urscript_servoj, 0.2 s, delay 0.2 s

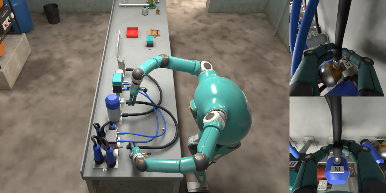R joints 133 26 -71 57 93 -98 -33, 586 60 1080, 22 2 -98, -8 100 1, 17, tips 0 -18 144, 12 15 147, -12 17 146. L joints 78 94 -63 81 160 -61 -95, 569 337 965, 30 -81 -50, -1 53 -85, 17, tips 0 18 144, 12 -15 146, -12 -18 146. Torso joints 402. Base. Camera 465 1298 2357, 2 -71 -70, -100 -2 0
servoj([2.3235, 0.4595, -1.2332, 1.0013, 1.6259, -1.7108, -0.5843]) # right
rq_move(220) # right
set_thumb([0.000, -0.018, 0.144]) # right
set_index([0.012, 0.015, 0.147]) # right
set_middle([-0.012, 0.017, 0.146]) # right
servoj([1.3696, 1.6400, -1.0960, 1.4109, 2.7996, -1.0682, -1.6598]) # left
rq_move(220) # left
set_thumb([0.000, 0.018, 0.144]) # left
set_index([0.012, -0.015, 0.146]) # left
set_middle([-0.012, -0.018, 0.146]) # left
set_torso([0.402])
set_base([0.000, 0.000, 0.0000])

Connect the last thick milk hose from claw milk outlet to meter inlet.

servoj([2.3245, 0.4750, -1.2780, 1.0288, 1.5844, -1.6334, -0.5804]) # right
rq_move(250) # right
set_thumb([0.000, 0.016, 0.125]) # right
set_index([0.012, -0.013, 0.133]) # right
set_middle([-0.012, -0.012, 0.132]) # right
servoj([1.3218, 1.5150, -0.9332, 1.2678, 2.6645, -1.1501, -1.5762]) # left
rq_move(250) # left
set_thumb([0.000, -0.015, 0.125]) # left
set_index([0.012, 0.012, 0.132]) # left
set_middle([-0.012, 0.010, 0.133]) # left
